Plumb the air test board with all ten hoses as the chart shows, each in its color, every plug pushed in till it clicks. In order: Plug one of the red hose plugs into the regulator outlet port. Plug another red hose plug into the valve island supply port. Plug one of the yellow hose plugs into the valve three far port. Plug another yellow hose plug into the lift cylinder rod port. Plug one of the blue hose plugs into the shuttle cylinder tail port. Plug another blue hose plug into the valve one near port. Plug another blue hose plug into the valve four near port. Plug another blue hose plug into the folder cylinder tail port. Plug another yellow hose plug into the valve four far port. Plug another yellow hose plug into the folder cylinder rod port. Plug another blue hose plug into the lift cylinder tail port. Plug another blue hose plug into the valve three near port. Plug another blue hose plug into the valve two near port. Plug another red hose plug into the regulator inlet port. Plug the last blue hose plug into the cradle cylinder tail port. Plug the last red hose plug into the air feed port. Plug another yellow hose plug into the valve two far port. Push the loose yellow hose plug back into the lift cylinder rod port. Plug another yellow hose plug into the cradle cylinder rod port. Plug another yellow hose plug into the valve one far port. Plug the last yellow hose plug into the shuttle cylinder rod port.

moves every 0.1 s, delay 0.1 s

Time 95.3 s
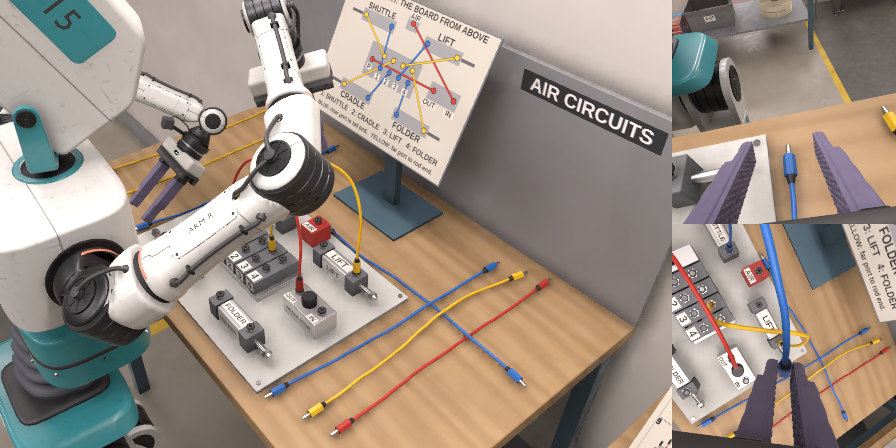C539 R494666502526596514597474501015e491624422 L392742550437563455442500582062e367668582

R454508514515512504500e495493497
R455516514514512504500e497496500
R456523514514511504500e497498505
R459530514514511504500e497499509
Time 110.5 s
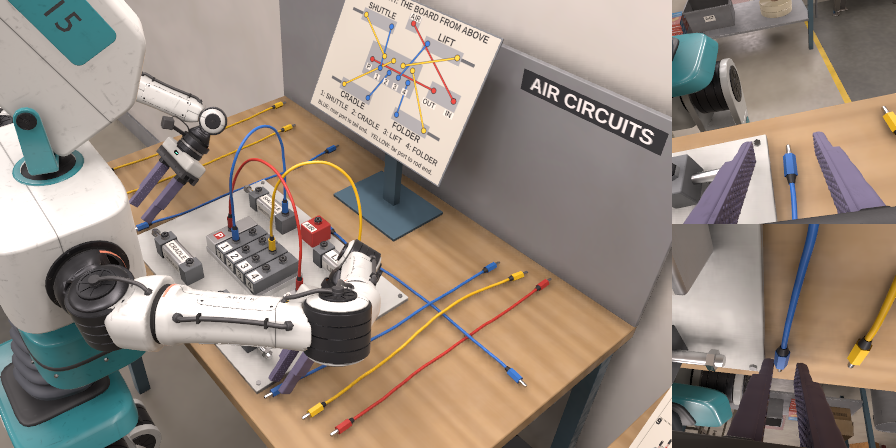C539 R479750436448576461559500419023e505664395 L392742550437563455442500582062e367668582

R501506499
R500511499
R500509499
R500503500
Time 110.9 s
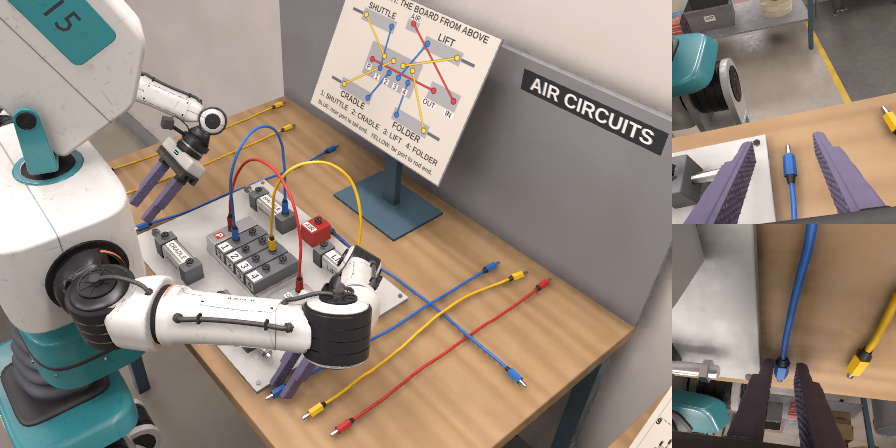C539 R480753435448577462559500419023e505665395 L392742550437563455442500582062e367668582

hold
R500501500500500500478
hold
hold
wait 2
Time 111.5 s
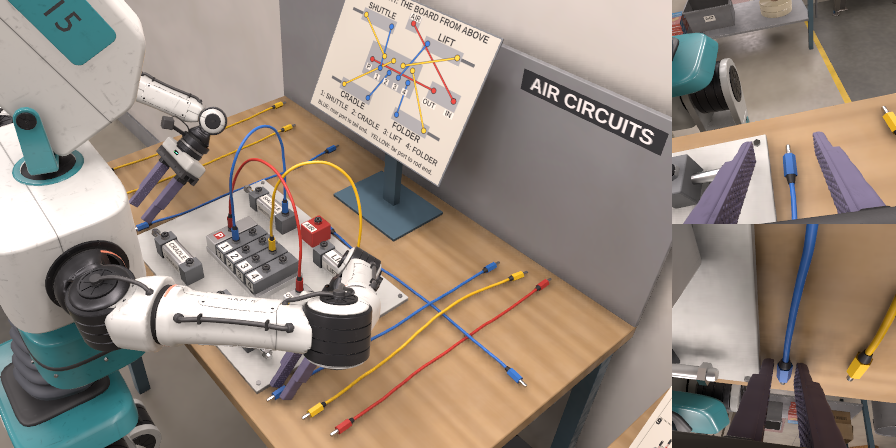C539 R480753435448577462559500419018e505666395 L392742550437563455442500582062e367668582

hold
hold
hold
R498488502502499499500e499491496
R496476505505497498500e498485492
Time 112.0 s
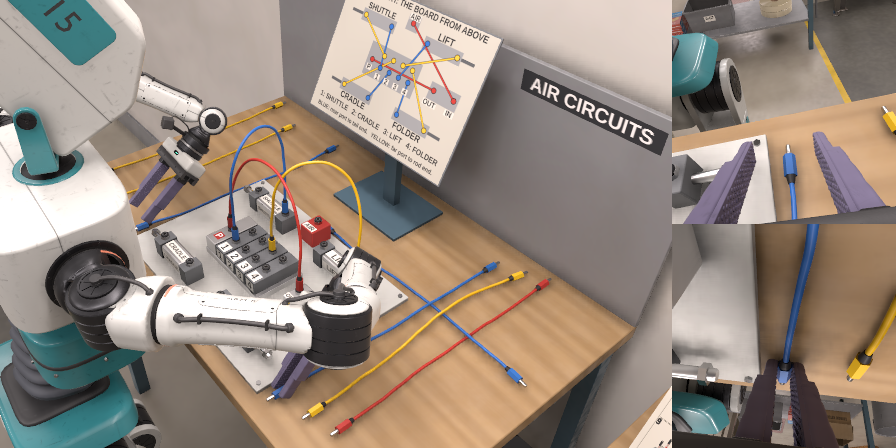C539 R480752435448577462559500420015e505666395 L392742550437563455442500582062e367668582

R494477509509494497500e497485488
R492484512512492497500e497490489
R491487514514491496500e496491486
R492488515515491496500
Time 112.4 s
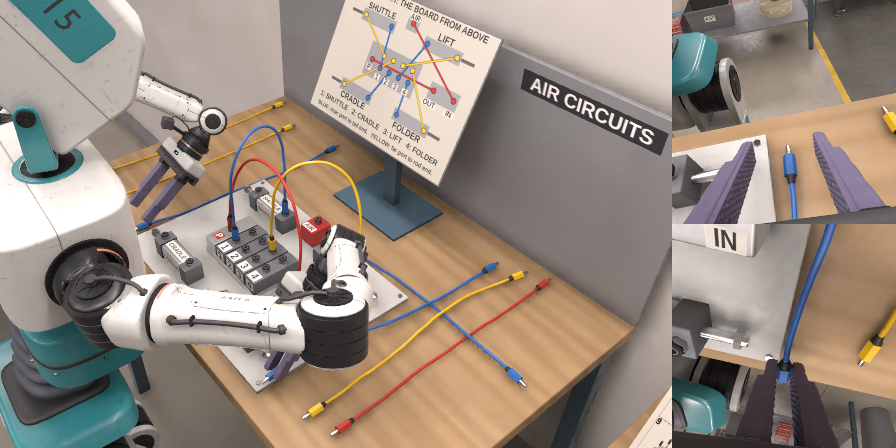C539 R477743440456585470567509427015e504660391 L392742550437563455442500582062e367668582

R492487516515491496500
R494485518515491496500
R495484519514491496500
R496483519514491496500
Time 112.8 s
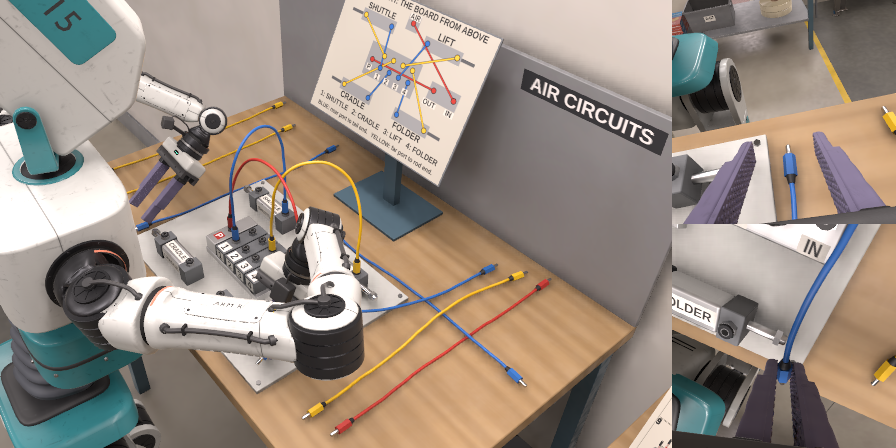C539 R474737447466593485578519440015e502657385 L392742550437563455442500582062e367668582

R496482520515491496500
R497482521515491496500
R498482521515491496500
R499482522515491496500
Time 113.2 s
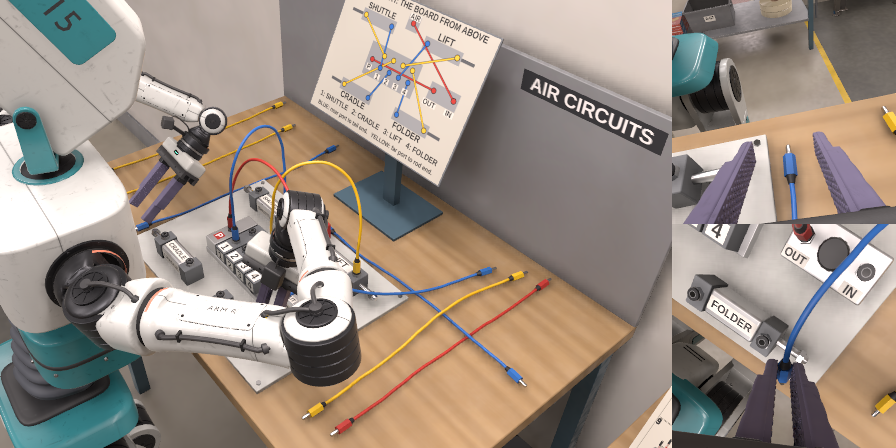C539 R472729456473596502587525457015e501655382 L392742550437563455442500582062e367668582

R500482523515491496500
R500483523515491496500e497495495
R499484523515491496500
R500485523515491495500
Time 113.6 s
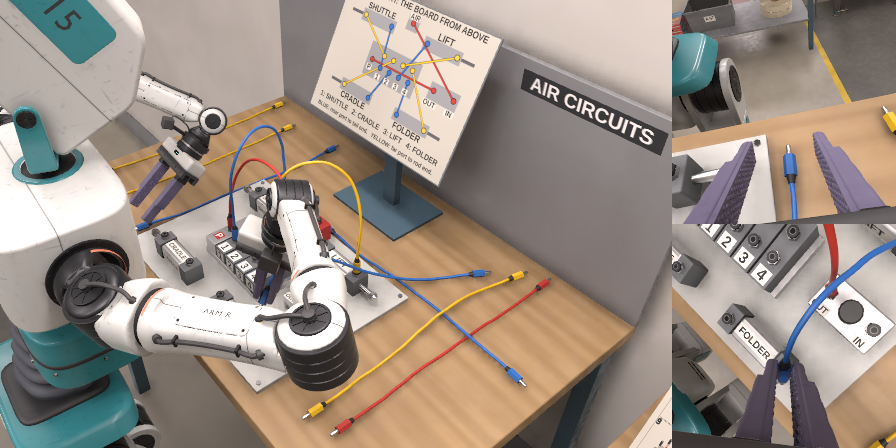C539 R472722466478595520593527475015e499653379 L392742550437563455442500582062e367668582

R500487523515491495500
R500488523515491496500
R500490523515491496500
R500491523515491496500
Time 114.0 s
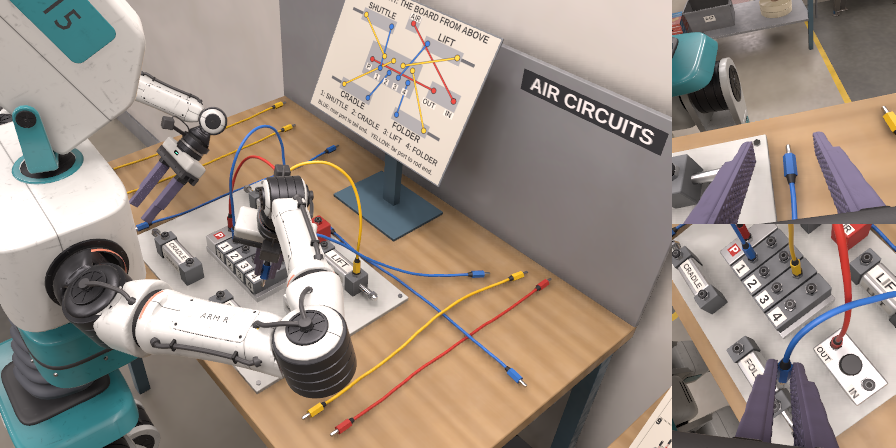C539 R472716477481590538597523494015e499654377 L392742550437563455443500582062e367668582

R499494522515491496500
R499497522515491495500
R499500521515491495500
R498503521515491496500
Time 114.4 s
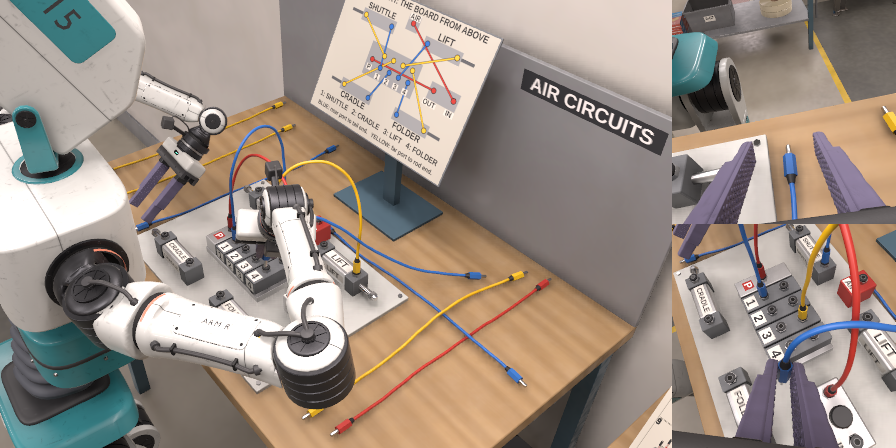C539 R472714487480581555598515513015e499657376 L392742550437563455442500582062e367668582

R497506520515491496500
R497509520515492496500
R496515519513493496500
R496521518510494497500e504512510
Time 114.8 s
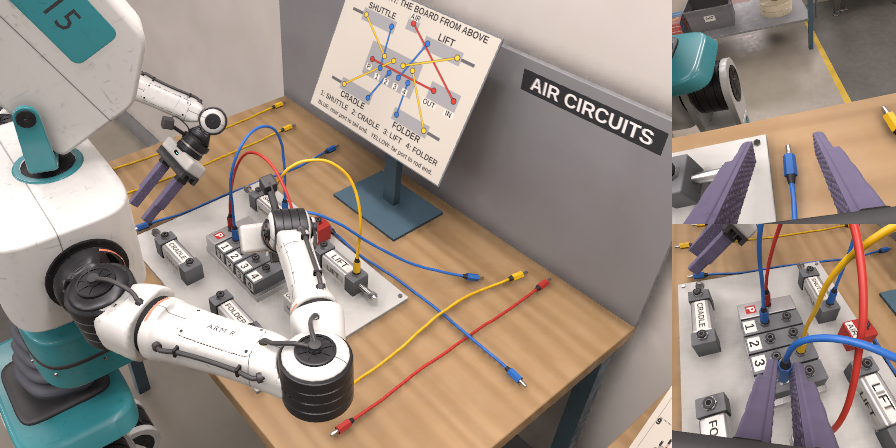C539 R471717496476569569596505528015e499663375 L392742550437563455442500582062e367668582

R496524515506496498500e506509512
R497522511e505507513
R497514505
hold
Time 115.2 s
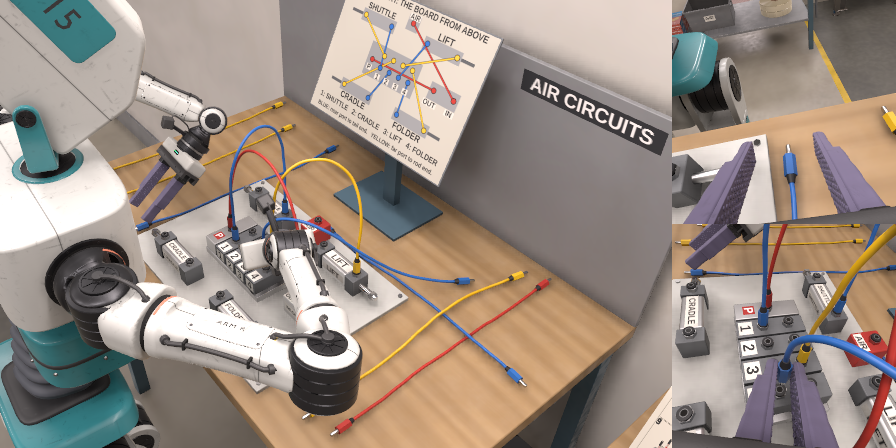C539 R469727502474564572594500533015e501667380 L392742550437563455442500582062e367668582

R500500500
hold
hold
hold
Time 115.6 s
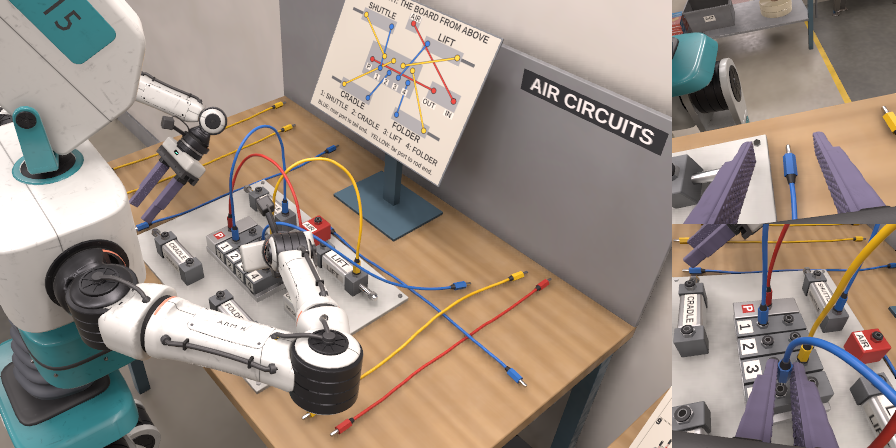C539 R469727502475564572594500533015e502668381 L392742550437563455442500582062e367668582

R500504499
R501508499501501500500
R501508500
R500506500
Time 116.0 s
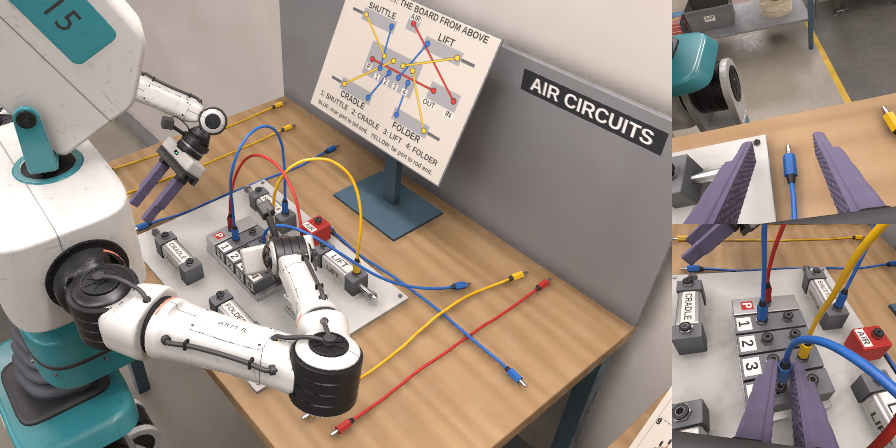C539 R469729501475564573595500532015e502669381 L392742550437563455442500582062e367668582

R500507500
R500509500
hold
R501503500
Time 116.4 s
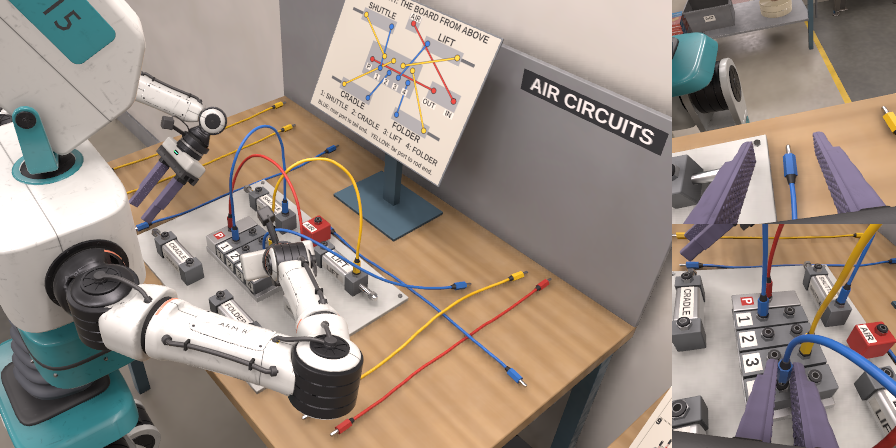C539 R469732501475563573595500532015e502670381 L392742550437563455442500582062e367668582

R501503500499500499500
hold
hold
hold
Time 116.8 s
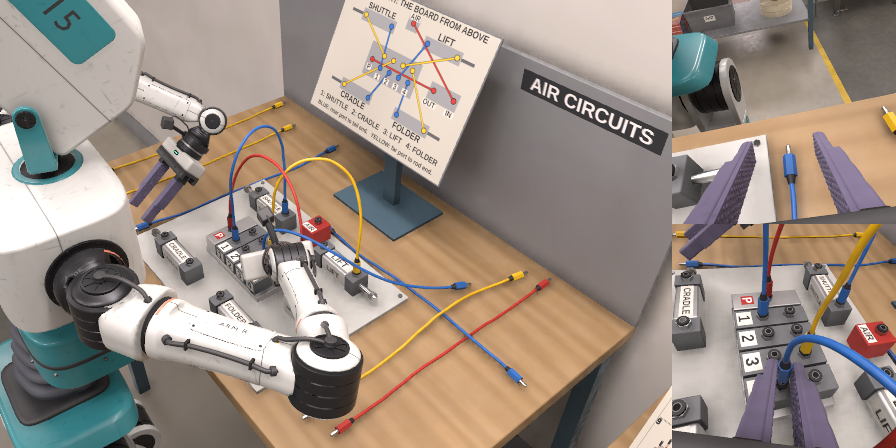C539 R469732501475564573595500532015e502670381 L392742550437563455442500582062e367668582

R501508500
R501514500498500499500
R501515501497500499500
R501516501496500499500
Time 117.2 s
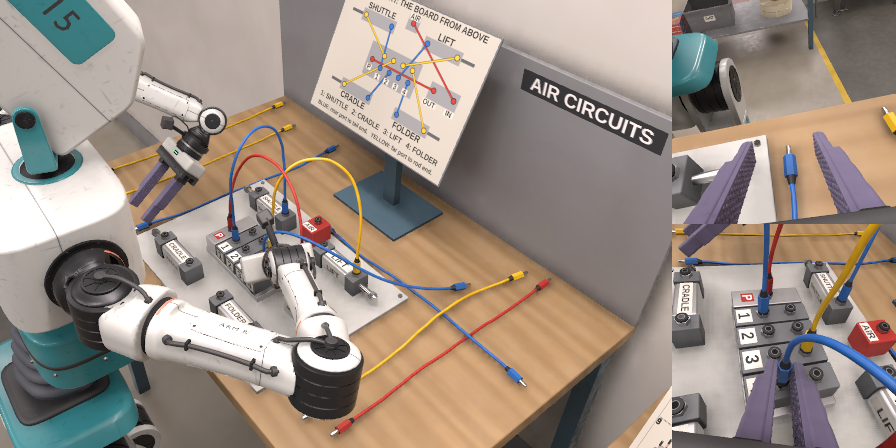C539 R469734502475564573595499533015e502671382 L392742550437563455443500582062e367668582

R501516500
hold
R501509500
R501505500498501500500
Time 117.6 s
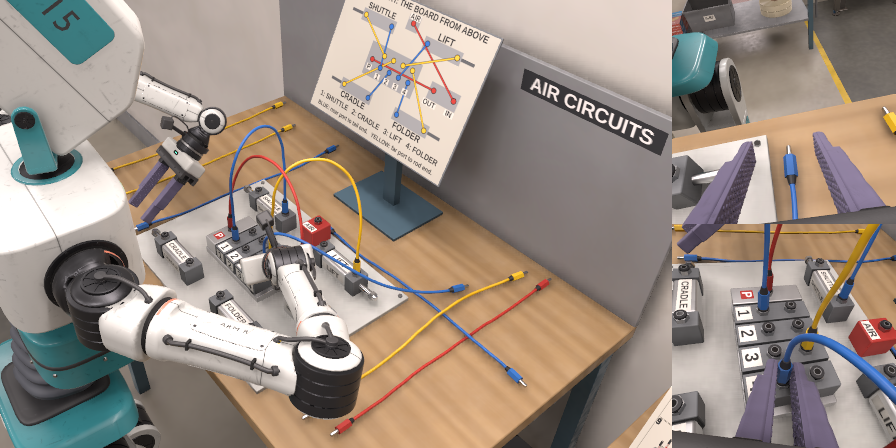C539 R469735502476564573595499533015e502671382 L392742550437563455442500582062e367668582

R501502499499501501500
R501499499500500501500
hold
hold
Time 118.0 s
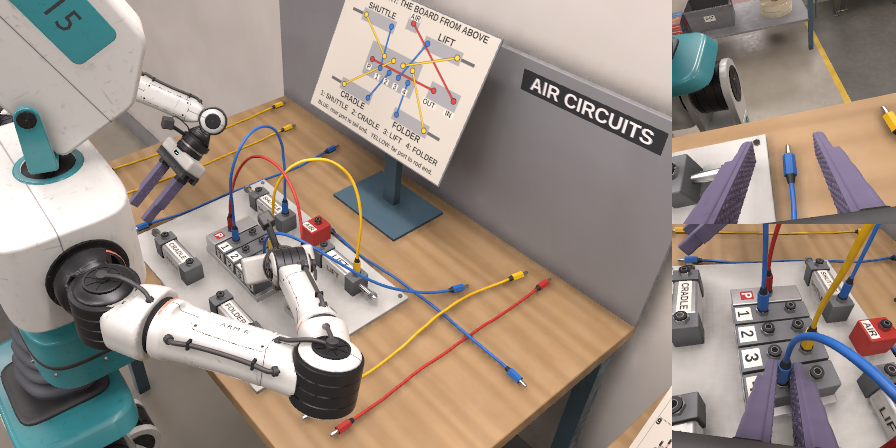C539 R469735502475564573595500532015e502672382 L392742550437563455442500582062e367668582

R501499499500500500510
R501499499500500500509
hold
hold
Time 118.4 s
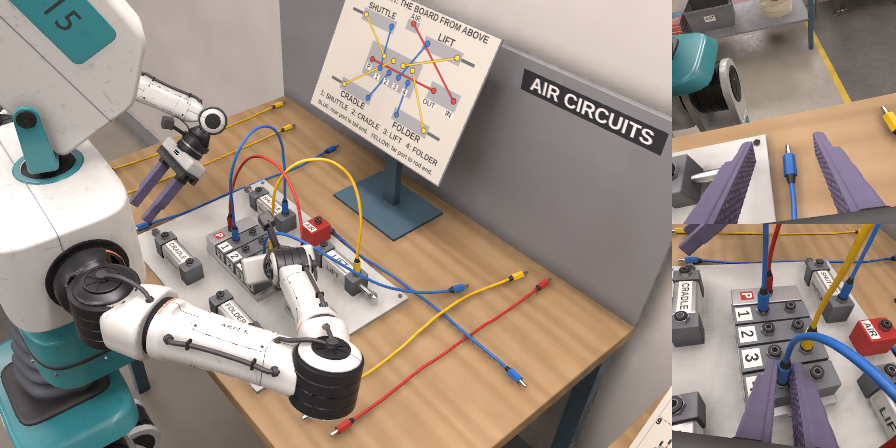C539 R469735502475563573595500533018e502672382 L392742550437563455442500582062e367668582

R501497498
R502487492
R505476484499500499504
R507473474497497495500
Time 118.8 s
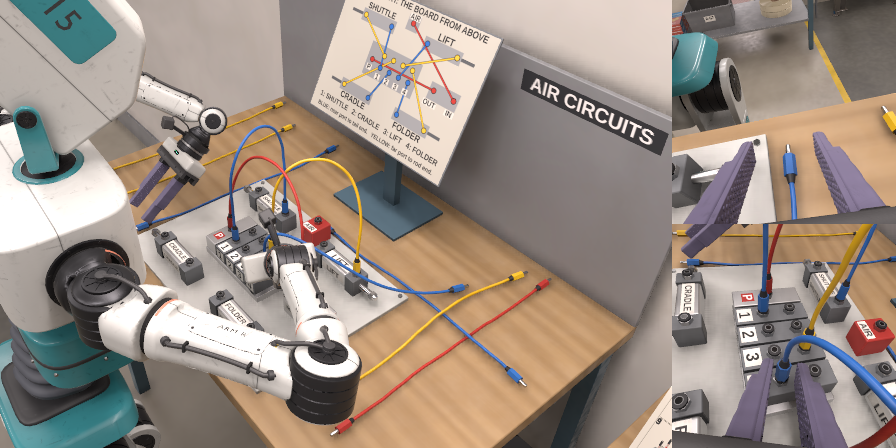C539 R470731499475564573595500532024e501670379 L392742550437563455442500582062e367668582

R507477467495494491500
R507485464494492488500
R509493464492491486500e487492479
R513498468491490485500e491492486
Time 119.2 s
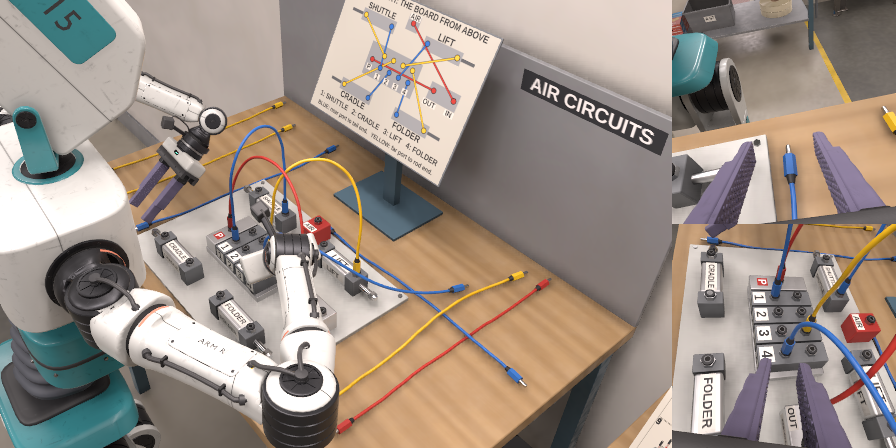C539 R473722484479572566591489541028e495666367 L392742550437563455442501582062e367668582

R517500472492490485500e492494490
R523501477492491486500
R527502482492491486500
R532503488491491485500
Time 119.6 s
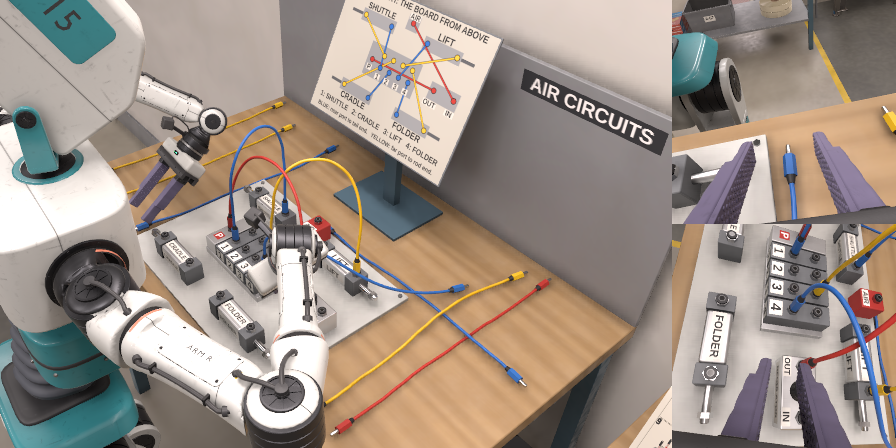C539 R482722473488583554580476555028e491663361 L392742550437563455442500582062e367668582

R537504492491491485500
R540504496492491485500
R542505499492491485500
R544506503492491485500
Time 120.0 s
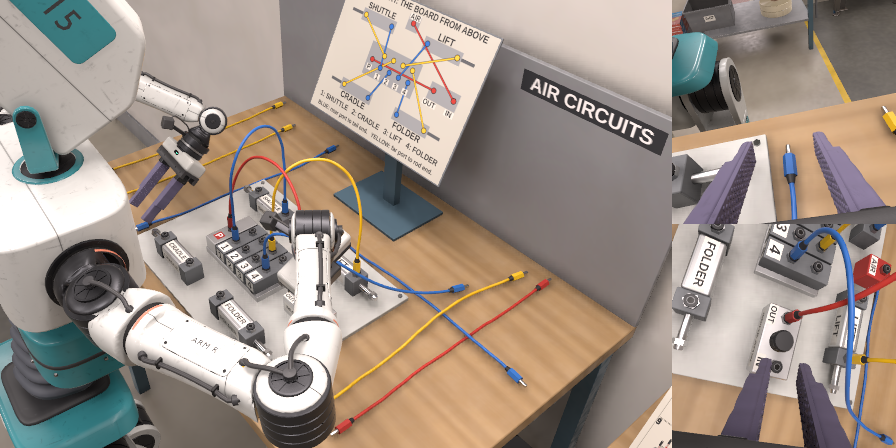C539 R498723470501591542564467569028e493661365 L392742550437563455442500582062e367668582

R546506506492491485500e511491521
R547507508492491485500
R548506511493491485500
R548507513493492485500
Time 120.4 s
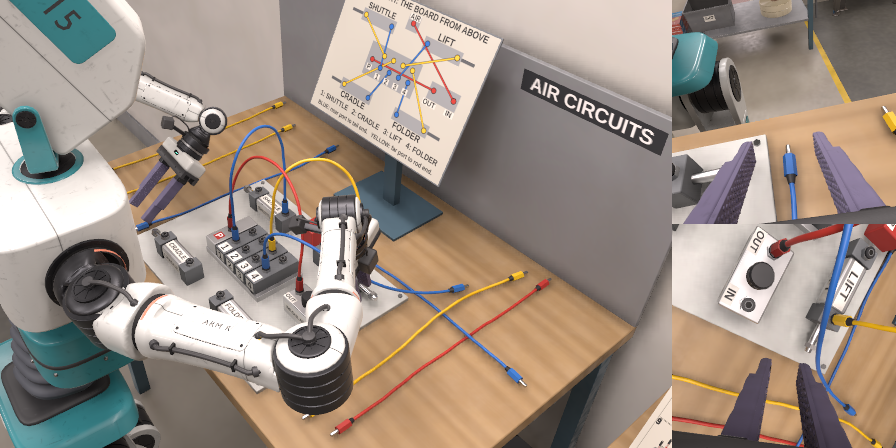C539 R518726472516593532545464582028e498658375 L392742550437563455443500582062e367668582

R548508515492492485500
R546508517492491485500e509496532
R545507518493491485500e507496531
R543506519493491484500
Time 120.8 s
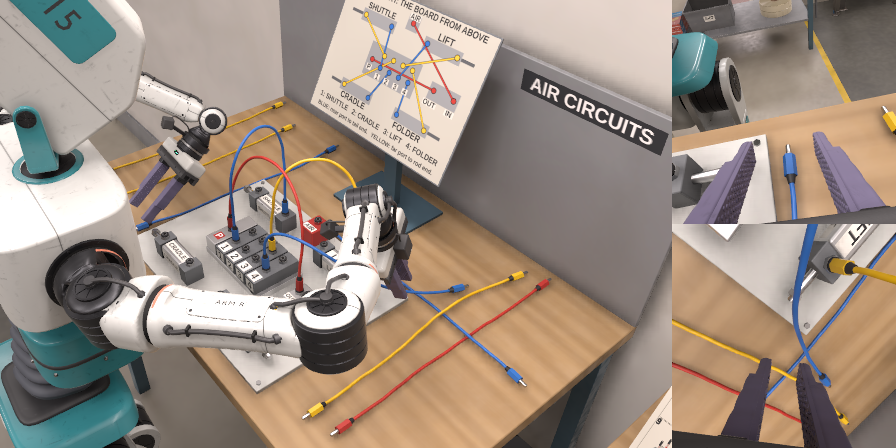C539 R539729479532592524526467591028e503657388 L392742550437563455443500582062e367668582

R540506519493491484500
R537506519493491485500
R534506519493491485500
R529505519493491485500
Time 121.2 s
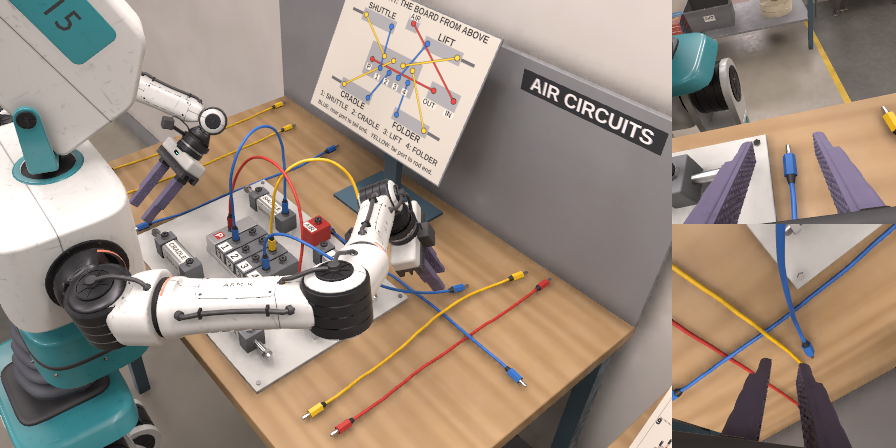C539 R557732487549585519506475597028e505658402 L392742550437563455443500582062e367668582

R524504518493491485534
R518504517493491485500e499501521
R513504515493491485500
R510503515493490485500
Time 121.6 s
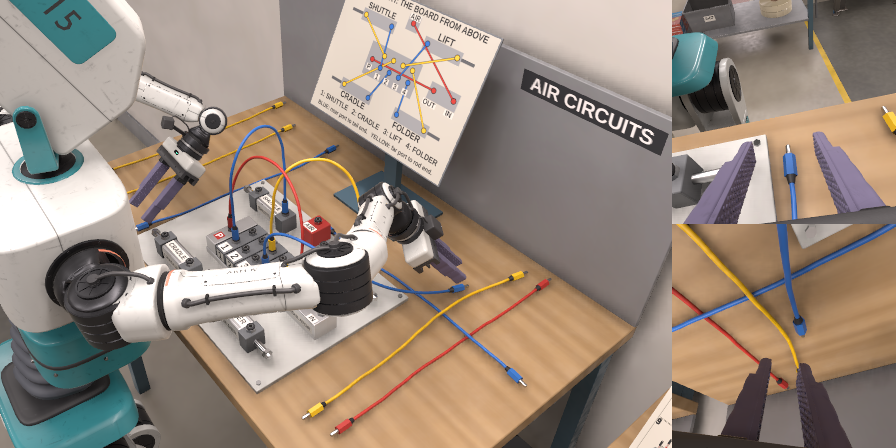C539 R566734495564575517488487598028e506660413 L392742550437563455443500582062e367668582

R507507513493491486500
R504516509495494489500
R502524505498496494500
R501517502
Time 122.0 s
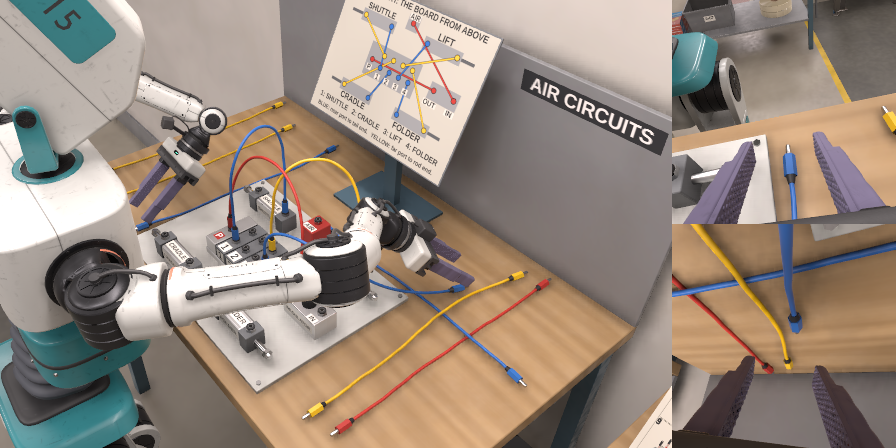C539 R569739499575564519476500597062e505663420 L392742550437563455443500582062e367668582

R500506500500500499500
hold
hold
R499501501499494504461
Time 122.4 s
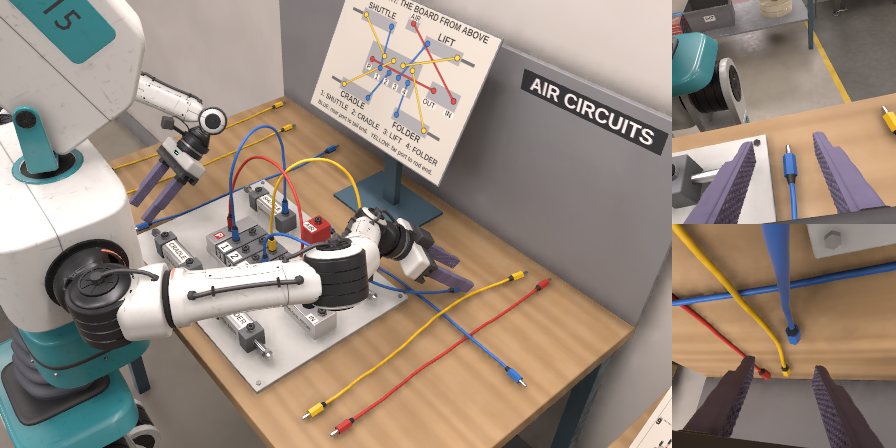C539 R569742500576563519475500597062e505666421 L392742550437563455443500582062e367668582

R498503503497488508500
R498507503497487508500
R498511503498489507500
R499515501499494504500
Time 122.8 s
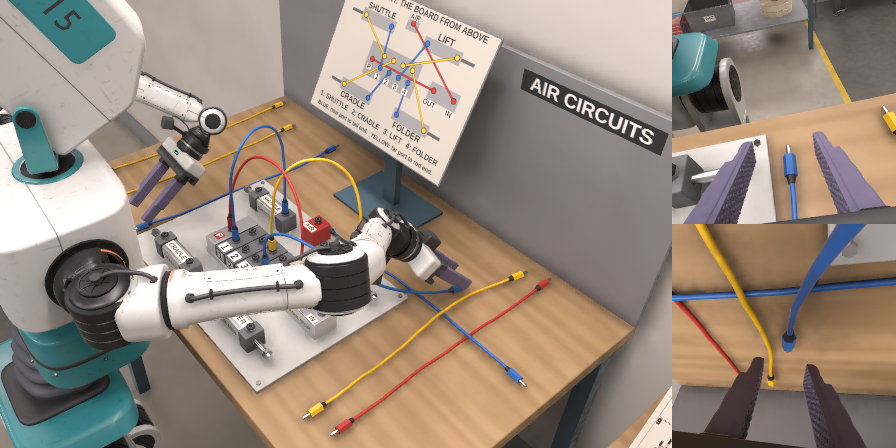C539 R569744501565570528460500592032e505664417 L392742550437563455442500582062e367668582

R500517501
R500518501
R500515500
R500508499
